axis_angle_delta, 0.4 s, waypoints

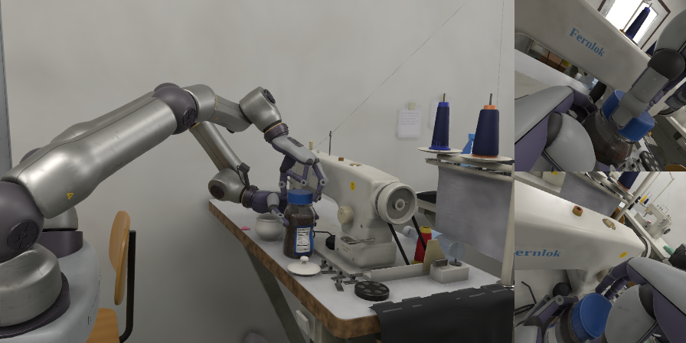R 623 105 153, 0 1 -100, 71 -70 0, 73, tips 17 6 137, 26 95 138, 6 95 138, -11 29 76. L 622 106 81, 17 -92 -34, -98 -18 2, 70, tips 17 -9 137, 27 -96 138, 5 -95 138, -16 -93 134. Camera 183 -905 394, 30 94 -17, 95 -30 2

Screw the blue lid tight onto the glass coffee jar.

right position: 0.0 -0.1 -0.3; rotation: -0.72 0.62 0.32 0.8; gripper: 7.3; thumb: 0.0 0.1 0.0; index: 0.1 0.2 0.0; middle: 0.0 0.2 0.0; ring: 0.0 0.2 1.1
left position: 0.0 0.0 0.0; rotation: -0.27 -0.92 0.29 0.1; gripper: 5.5; thumb: 0.1 -4.1 -0.9; index: -0.1 2.4 -0.3; middle: 0.0 1.3 -0.2; ring: -0.1 0.6 0.0
